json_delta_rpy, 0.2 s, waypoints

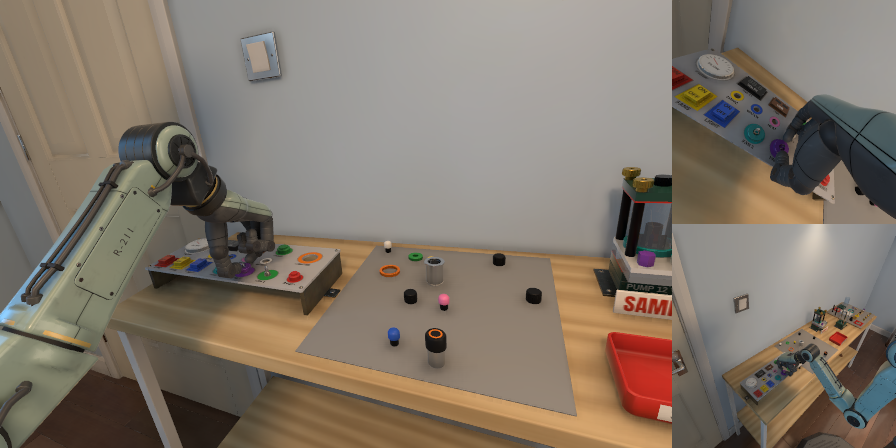R 464 214 54, -1 1 -100, 91 42 0, 9, tips 23 36 129, 24 74 131, 8 53 78, -13 51 69. Camera 244 -344 333, 57 74 -35, 76 -64 -12

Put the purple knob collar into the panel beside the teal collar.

{"arm": {"position": {"x": 0.6, "y": 0.0, "z": -4.4}, "grip": 0.00, "thumb": {"thumb_x": -0.4, "thumb_y": 1.2, "thumb_z": -1.2}, "index": {"index_x": 0.6, "index_y": -4.3, "index_z": -1.7}, "middle": {"middle_x": 0.0, "middle_y": 0.0, "middle_z": -0.1}, "ring": {"ring_x": 0.0, "ring_y": 0.0, "ring_z": -0.1}}}
